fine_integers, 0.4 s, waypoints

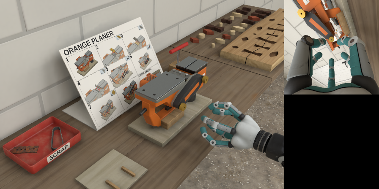R 555 -335 112, 100 -1 0, 1 99 -10, 60, tips 0 -38 147, 36 -12 147, 22 31 147, -22 31 146, -36 -12 147. Base. Camera 237 390 698, 53 -65 -54, -78 -63 0
55511,-33454,11227,-761,15740,-876,5993,0,-3833,14652,3555,-1195,14666,2216,3069,14679,-2215,3053,14625,-3600,-1196,14652,0,0,0

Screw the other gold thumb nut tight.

53932,-33418,11175,-795,15723,-854,5955,0,-3849,14645,3624,-1220,14651,2199,3087,14690,-2229,3055,14620,-3571,-1165,14661,11,-11,0
